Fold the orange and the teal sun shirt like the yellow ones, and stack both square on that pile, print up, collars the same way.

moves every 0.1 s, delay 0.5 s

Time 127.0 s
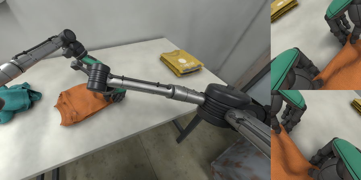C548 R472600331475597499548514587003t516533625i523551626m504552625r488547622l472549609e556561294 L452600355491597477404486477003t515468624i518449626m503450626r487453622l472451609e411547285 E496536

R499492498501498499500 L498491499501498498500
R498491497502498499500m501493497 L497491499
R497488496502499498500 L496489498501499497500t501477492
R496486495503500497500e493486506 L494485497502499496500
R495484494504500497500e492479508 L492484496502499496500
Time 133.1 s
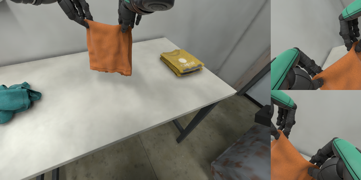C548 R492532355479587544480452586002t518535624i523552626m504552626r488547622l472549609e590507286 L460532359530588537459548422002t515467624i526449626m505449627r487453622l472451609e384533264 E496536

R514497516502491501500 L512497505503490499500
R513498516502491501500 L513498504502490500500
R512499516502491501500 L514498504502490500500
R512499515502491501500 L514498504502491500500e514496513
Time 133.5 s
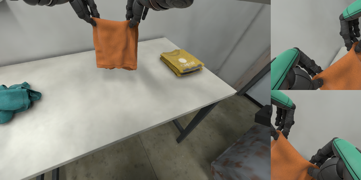C548 R498531362473586544469449580002t518535624i523552626m504552626r488547622l472549609e596510283 L466531362525586545472551419002t515466624i526449626m505449627r487453622l472451609e388533269 E496536

R512499515501491502500 L514498504502491500500e516495514
R511498515501491502500 L514498504502491500500e517497514
R511499516502491501500 L514499504502490500500e518498514
R511498516502491501500 L513499504502490500500
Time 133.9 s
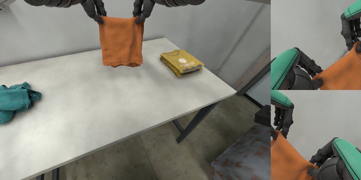C548 R504530369467584542458447574002t518535624i523552626m504552626r488547622l472549609e599512281 L471530364519584551484554417002t515466624i526450626m505449627r487453622l472451609e393533274 E496536

R510499514502492501500 L512499504502492500500
R506499507502495501500 L507499502
hold
R499498499
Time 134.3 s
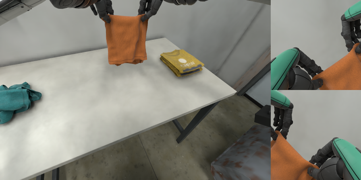C548 R508530376459583538450445567002t519535624i523552626m504552626r488547622l472549609e599515282 L477529366512583555496556417002t514466624i526450626m505449627r487453622l472451609e400531280 E496536

hold
hold
hold
R501500500 L500499500500499500500
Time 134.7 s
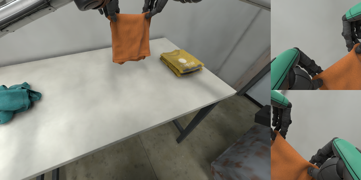C548 R512530380455582536445443561002t519535624i523552626m504551626r488547622l472549609e598520283 L481529368507582557504557418002t514466624i526450626m505449627r487453622l472451609e405531283 E496536

R501500499 L500499499
hold
hold
hold
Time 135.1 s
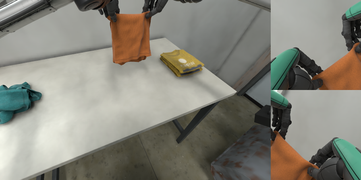C548 R511530380455581536445443560002t519535624i523552626m504551626r488547622l472549609e598520284 L481529368507581558504557418002t514466624i526450626m505449627r487453622l472451609e405531283 E496536

hold
hold
hold
hold
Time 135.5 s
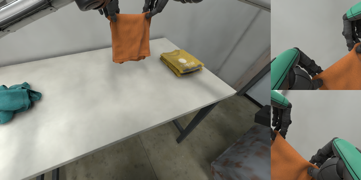C548 R512530380455581536445442560002t519535624i523552626m504551626r488547622l472549609e598520284 L481529368507582558504557418002t514466624i526450626m505449627r487453622l472451609e405531283 E496536

hold
hold
hold
hold
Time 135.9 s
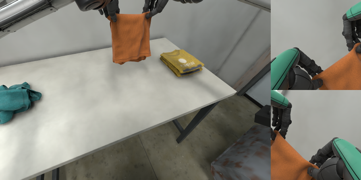C548 R512530380455582536445443560002t519535624i523552626m504551626r488547622l472549609e599520284 L481529368507582558504557418002t514466624i526450626m505449627r487453622l472451609e405531283 E496536

hold
hold
hold
B501498499
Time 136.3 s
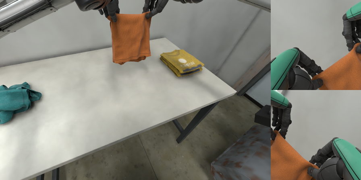C548 R512530380455582536445443560002t519535624i523552626m504551626r488547622l472549609e599520284 L481529368507582558504557418002t514466624i526450626m505449627r487453622l472451609e405531283 E496536

B505491499
B512481500
B519469500
B525460499
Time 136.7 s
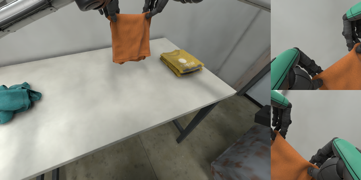C548 R512530380455582536445443560002t519535624i523552626m504551626r488547622l472549609e599520284 L481529368507582558504557418002t514466624i526450626m505449627r487453622l472451609e405531283 E496536

B529453499
B532449499
B532448499
B531451499
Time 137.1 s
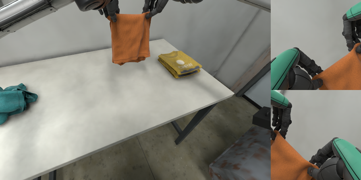C547 R512530380455582537445443560002t519535624i523552626m504551626r488547622l472549609e600520285 L481529368507581558505558418002t514466624i526450626m505449627r487453622l472451609e406531284 E496536

B528455499
B523462499
B517472499
B510484500
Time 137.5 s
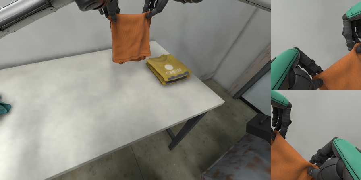C548 R512530380455581536445442560002t519535624i523552626m504551626r488547622l472549609e598520284 L481529368507582558504557418002t514466624i526450626m505449627r487453622l472451609e405531283 E496536

hold
R495498497500500499500
hold
hold
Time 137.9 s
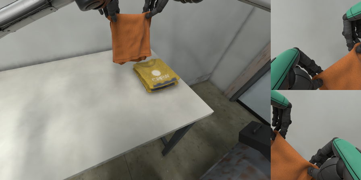C548 R512530380454581536445442561002t519535624i523552626m504551626r488547622l472549609e597520283 L481530368506582557504557418002t514466624i526450626m505449627r487453622l472451609e404531283 E496536

hold
hold
hold
hold
